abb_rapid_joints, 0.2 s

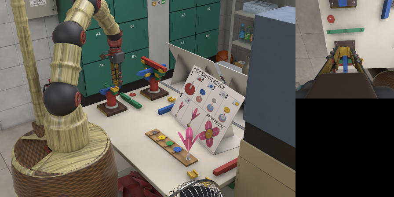R joints -52 36 25 70 0 50 44, 463 545 165, 0 0 -100, 13 -99 0, 33. Torso joints 291. Base. Camera -177 -1082 983, 40 79 -47, 88 -47 -3
MoveAbsJ [-51.5,35.5,24.7,69.6,0.0,49.8,44.1], vmax, fine, tool0;
g_MoveTo 33.1;
Set_torso [291.3];
Set_base [0.0,0.0,0.0];

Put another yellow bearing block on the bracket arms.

MoveAbsJ [-51.6,35.5,24.7,69.6,0.0,49.9,44.6], vmax, fine, tool0;
g_MoveTo 46.2;
Set_base [0.2,-0.1,0.0];
